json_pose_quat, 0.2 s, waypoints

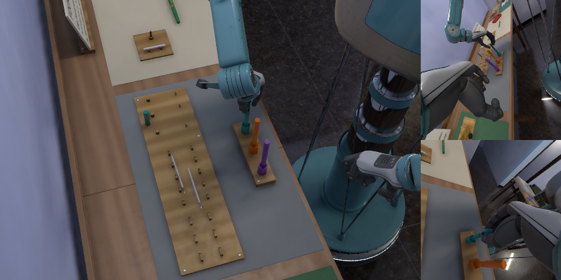R 339 -252 124, 0 1 -100, -99 -16 0, 16, tips 15 31 124, 21 62 126, 4 62 125. L 421 99 206, 0 0 -100, 0 100 0, 29, tips 16 -17 107, 16 -77 108, 6 -44 75. Base. Camera 1018 160 1097, -45 -35 -82, -62 79 0
{"right": {"position": [0.339, -0.252, 0.124], "rotation": [0.004, -0.763, 0.646, 0.002], "gripper": 0.016, "thumb": [0.015, 0.031, 0.124], "index": [0.021, 0.062, 0.126], "middle": [0.004, 0.062, 0.125]}, "left": {"position": [0.421, 0.099, 0.206], "rotation": [0.002, 0.001, 1.000, 0.000], "gripper": 0.029, "thumb": [0.016, -0.017, 0.107], "index": [0.016, -0.077, 0.108], "middle": [0.006, -0.044, 0.075]}, "base": [0.000, 0.000, 0.000]}

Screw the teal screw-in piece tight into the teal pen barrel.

{"right": {"position": [0.340, -0.252, 0.124], "rotation": [-0.001, -0.757, 0.653, -0.001], "gripper": 0.008, "thumb": [0.015, 0.036, 0.124], "index": [0.021, 0.056, 0.126], "middle": [0.004, 0.057, 0.125]}, "left": {"thumb": [0.015, -0.016, 0.107], "middle": [0.006, -0.044, 0.074]}, "base": [0.000, 0.000, 0.001]}
